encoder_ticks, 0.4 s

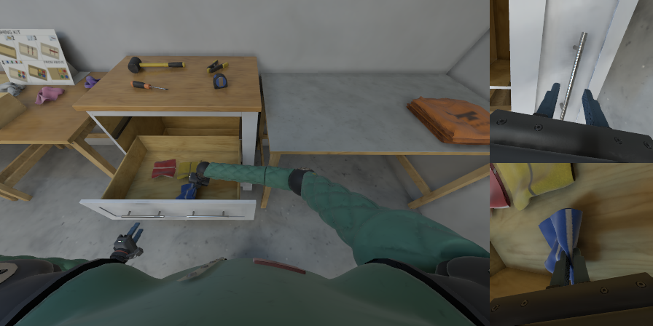R joints 47 4 -89 73 58 -51 70, 628 311 466, 0 45 -89, 0 -89 -45, 8. L joints 38 78 -122 112 -69 -70 55, 362 533 522, 93 1 -37, -37 -1 -93, 39. Torso joints 620. Base. Head 0 53. Camera 133 7 1370, 60 0 -80, 0 -100 1
2580,2088,1032,2875,2705,1472,2842,8,2475,2936,664,3327,1266,1250,2677,39,620,0,0,2048,2048,2647

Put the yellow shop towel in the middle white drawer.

2555,2120,1044,2876,2725,1522,2791,4,2475,2936,664,3327,1266,1251,2677,39,620,0,0,2048,2047,2647
